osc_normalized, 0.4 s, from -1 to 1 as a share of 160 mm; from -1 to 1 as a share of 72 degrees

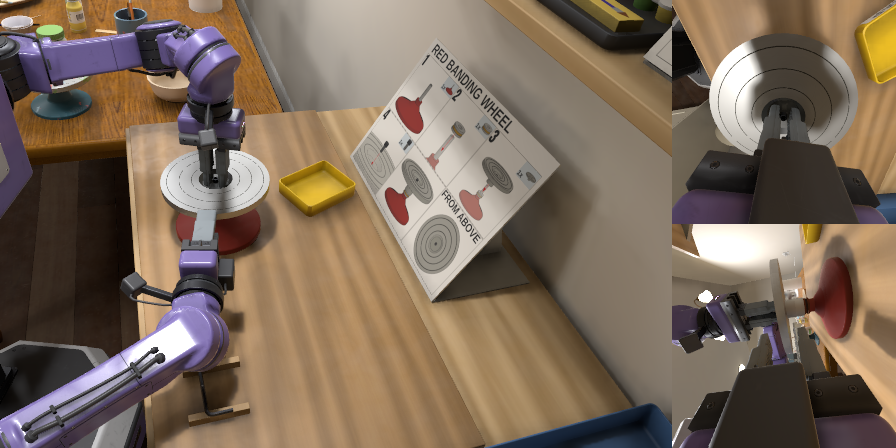R 498 -26 934, -12 99 0, 1 0 -100, 36. L 487 91 945, 0 0 -100, 100 -2 0, 14. Camera 678 -677 1551, 2 75 -67, 100 5 8

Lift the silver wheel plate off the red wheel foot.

[0.000, 0.000, 0.000, 0.000, 0.000, 0.000, 0.23, 0.001, 0.000, 0.003, 0.000, 0.000, 0.000, 1.00]
